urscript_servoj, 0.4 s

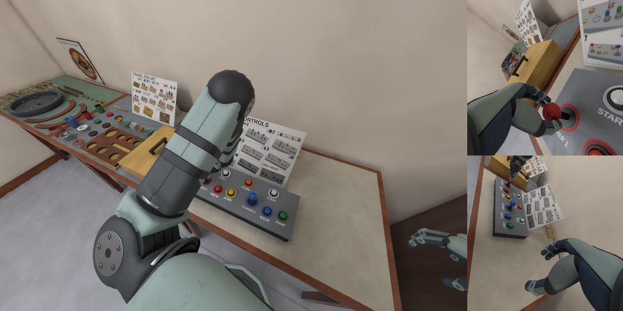R joints 146 78 63 126 67 -24 -81, 392 -259 1133, 0 1 -100, 65 76 0, 53, tips 13 6 105, 20 72 105, 5 72 105, -8 34 55. L joints 126 -2 -13 128 25 8 82, 363 392 919, 0 0 -100, -8 -100 0, 36, tips 13 -15 105, 20 -64 105, 5 -64 106, -8 -34 55. Torso joints 789. Base. Head 36 49. Camera 117 44 1519, 53 39 -76, 59 -81 0
servoj([2.5512, 1.3633, 1.1007, 2.2044, 1.1662, -0.4246, -1.4060]) # right
rq_move(87) # right
set_thumb([0.013, 0.006, 0.105]) # right
set_index([0.020, 0.072, 0.105]) # right
set_middle([0.005, 0.072, 0.105]) # right
set_ring([-0.008, 0.034, 0.055]) # right
servoj([2.2005, -0.0350, -0.2278, 2.2357, 0.4283, 0.1376, 1.4291]) # left
rq_move(140) # left
set_thumb([0.013, -0.015, 0.105]) # left
set_index([0.020, -0.064, 0.105]) # left
set_middle([0.005, -0.064, 0.106]) # left
set_ring([-0.008, -0.034, 0.055]) # left
set_torso([0.789])
set_base([0.000, 0.000, 0.0000])
set_head([0.6299, 0.8580])

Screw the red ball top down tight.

servoj([2.5513, 1.3634, 1.1010, 2.2052, 1.1659, -0.4248, -1.4050]) # right
servoj([2.1588, 0.0965, -0.1531, 1.8978, 0.5290, -0.5953, 1.9793]) # left
set_ring([-0.008, -0.034, 0.054]) # left
set_base([0.000, 0.000, 0.0002])
